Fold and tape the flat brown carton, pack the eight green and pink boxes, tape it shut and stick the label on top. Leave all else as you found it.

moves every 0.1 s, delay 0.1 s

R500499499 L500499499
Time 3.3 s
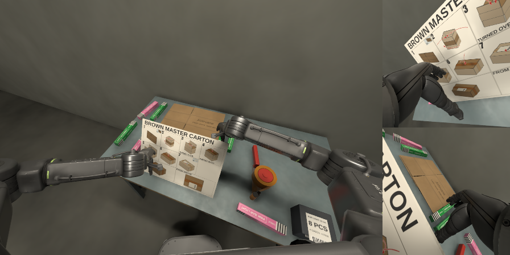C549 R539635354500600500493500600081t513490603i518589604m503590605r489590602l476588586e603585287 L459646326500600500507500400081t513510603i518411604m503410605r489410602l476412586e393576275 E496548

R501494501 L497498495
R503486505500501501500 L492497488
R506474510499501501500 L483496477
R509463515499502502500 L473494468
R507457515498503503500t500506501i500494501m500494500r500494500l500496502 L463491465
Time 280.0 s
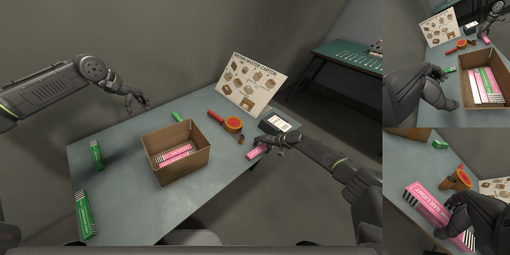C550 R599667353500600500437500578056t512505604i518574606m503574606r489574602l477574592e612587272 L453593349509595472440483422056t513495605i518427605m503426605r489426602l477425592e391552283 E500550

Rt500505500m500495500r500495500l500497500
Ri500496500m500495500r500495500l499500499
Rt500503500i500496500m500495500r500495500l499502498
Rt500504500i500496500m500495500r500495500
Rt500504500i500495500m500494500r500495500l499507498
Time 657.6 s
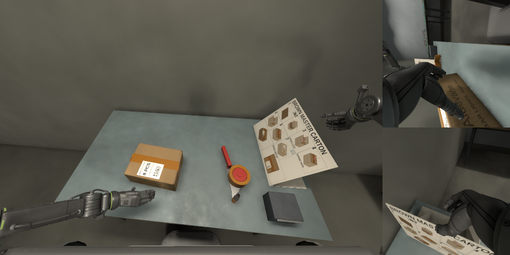C550 R656615360462572557586550494040t513513604i517565605m504566605r489566602l476568592e625557266 L448669296525571566406500534081t513511603i518411604m503411605r489410602l477412585e380578248 E500550

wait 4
L499500499
hold
hold
R493507500 L500507506
R487517502 L502514512
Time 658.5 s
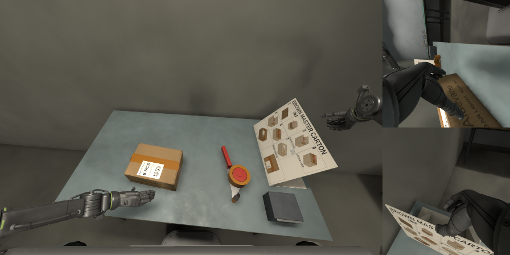C550 R657615360462572558586550494040t513513604i517565605m504566605r489566602l476568592e625557266 L448669296525571566406500535081t513511603i518411604m503411605r489410602l477412585e380578248 E500550

R481528502 L503521516
R478533502 L503525516
R479533501 L503525515
R481530500 L503522514
R484526499500501500500 L503514513
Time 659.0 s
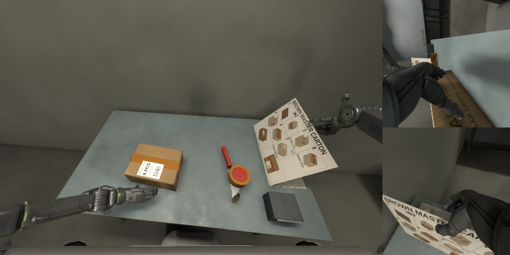C550 R649626361462572558586550494040t513513604i517565605m504566605r489566602l476568592e624561267 L449678302525571566406500535081t513511603i518411604m503411605r489410602l477412585e385586253 E500550

R485522499t500503500i500497500m500498500r500497500l500498500 L502506513
R490514499t500505500i500495500m500496500r500495500l500496500 L502502512
Rr500495500 L501500511
Rt500504500i500495500m500496500r500495500l500496500 L502500514500499500500
Rt500503500i500495500m500496500r500495500l500496500 L502500518t499500500
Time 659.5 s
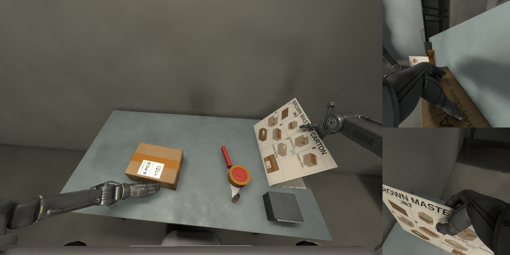C550 R644635362463572558586550493033t513517604i517561605m504563605r489562602l476564592e623564269 L451682308525571566406500535081t514511603i518411604m503411605r490410602l477412585e388589257 E500550

Rt500503500i500495500m500496500r500495500l501495500 L503500524500499500500
R499500500500500500500t499503500i500495500m500496500r500495500l501495500 L503500528500498500500
Ri500495500m500496500r500495500l500495500 L504499531
Rt500503500i500495500m500496500r500495500l500495500 L504499532500498500500t498499500
Rt500503500i500495500m500496500r500494500l500495500 L504499532
